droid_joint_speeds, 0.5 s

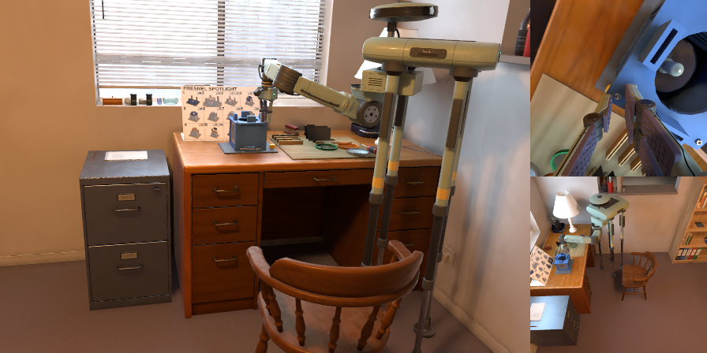R joints -47 110 84 103 69 92 -131, 704 -66 165, 0 0 -100, 96 -29 0, 16. Torso joints 604. Base. Camera -252 1900 576, 41 -86 -31, -89 -45 5

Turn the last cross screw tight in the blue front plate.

[0.00, 0.10, 0.09, -0.02, -0.08, -0.09, -0.96, 1.00, -0.001, 0.000, 0.000, 0.000]
